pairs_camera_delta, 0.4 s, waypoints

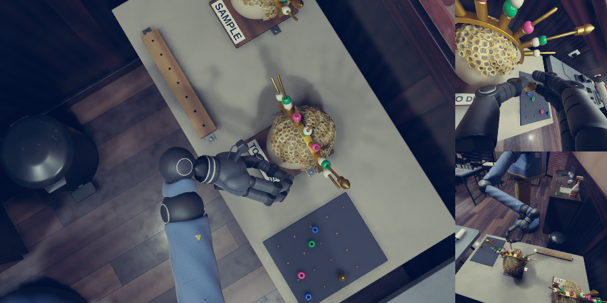R 123 65 1303, 86 14 49, 28 67 -68, 8, tips 0 -16 176, 15 11 176, -15 18 179. Base. Camera 1520, -1 -9 -100

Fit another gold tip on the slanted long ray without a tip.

position x=-37 y=-85 z=-41 rotation rx=-6.3 ry=+0.4 rz=-6.3 grip=-8 thumb thumb_x=+0 thumb_y=+5 thumb_z=-2 index index_x=+0 index_y=+0 index_z=+0 middle middle_x=+0 middle_y=-11 middle_z=-4 | base forward=+0 left=+0 turn_left=+0.0
